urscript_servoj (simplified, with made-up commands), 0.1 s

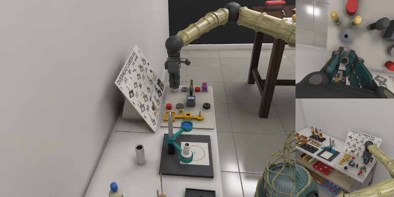R joints 103 45 76 98 98 84 -120, 781 -214 835, 0 0 -100, 14 99 0, 18. Torso joints 492. Camera 706 971 1529, 16 -82 -55, -99 -14 -8
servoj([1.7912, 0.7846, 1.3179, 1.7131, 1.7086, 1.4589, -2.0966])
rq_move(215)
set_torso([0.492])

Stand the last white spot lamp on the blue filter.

servoj([1.8037, 0.7821, 1.3221, 1.7106, 1.7198, 1.4703, -2.0972])
rq_move(232)
